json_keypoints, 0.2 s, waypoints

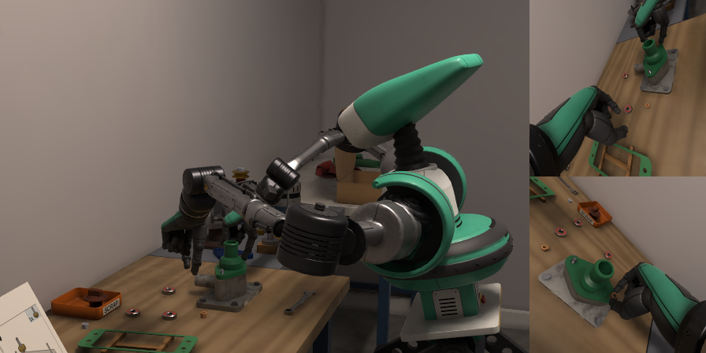R 488 -53 88, -1 1 -100, 98 19 -1, 4, tips 16 34 123, 16 62 125, 7 44 72, -10 40 64, -21 39 58. L 493 214 137, 1 0 -100, -71 70 0, 15, tips 15 -26 124, 15 -68 126, 6 -44 74, -10 -40 66, -21 -39 59. Base. Camera -102 1554 575, 31 -94 -17, -95 -31 1
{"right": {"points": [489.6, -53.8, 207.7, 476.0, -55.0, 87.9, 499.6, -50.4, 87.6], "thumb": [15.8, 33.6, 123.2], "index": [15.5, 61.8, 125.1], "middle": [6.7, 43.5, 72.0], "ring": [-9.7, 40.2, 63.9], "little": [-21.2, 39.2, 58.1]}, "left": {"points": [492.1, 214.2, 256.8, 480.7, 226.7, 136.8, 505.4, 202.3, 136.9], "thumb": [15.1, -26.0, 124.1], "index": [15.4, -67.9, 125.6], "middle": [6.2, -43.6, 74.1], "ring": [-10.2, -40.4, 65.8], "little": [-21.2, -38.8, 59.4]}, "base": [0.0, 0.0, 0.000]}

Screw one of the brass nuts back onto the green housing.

{"right": {"points": [488.9, -53.6, 207.3, 476.7, -50.7, 87.5, 496.5, -54.0, 87.1], "thumb": [16.3, 42.4, 120.4], "index": [17.5, 50.2, 121.1], "middle": [6.7, 43.3, 69.4], "ring": [-9.4, 39.8, 61.1], "little": [-20.1, 39.0, 55.0]}, "left": {"points": [491.8, 215.1, 256.9, 480.5, 227.5, 136.8, 505.1, 203.3, 137.0], "thumb": [15.3, -25.9, 124.0], "index": [15.3, -66.7, 125.0], "middle": [6.0, -43.1, 74.2], "ring": [-10.4, -40.5, 65.8], "little": [-20.9, -39.0, 59.9]}, "base": [-0.2, 0.2, 0.000]}
